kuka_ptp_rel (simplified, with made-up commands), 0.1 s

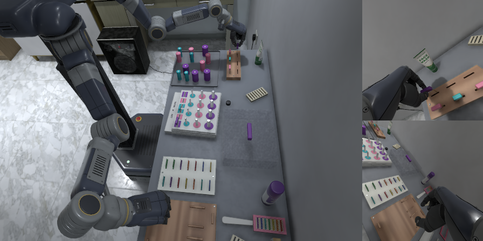R joints 62 60 15 53 26 -112 -83, 372 -632 246, 0 0 -100, 92 40 0, 17, tips 15 24 124, 15 69 126, 6 44 74, -10 40 66, -21 39 60. L joints 12 34 -5 65 8 -59 -8, 644 266 97, 5 0 -100, -100 -1 -5, 0, tips 15 -36 124, 17 -55 126, 6 -44 69, -10 -40 61, -21 -40 55. Torso joints 635. Base. Camera 529 -756 881, -15 55 -82, 99 9 -12

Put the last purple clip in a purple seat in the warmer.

R: GRIP(17.3)
L: PTP_REL {A1 -0.86, A2 -0.97, A3 -0.29, A4 4.52, A5 -0.93, A6 -3.42, A7 1.72}
L: GRIP(0.3)
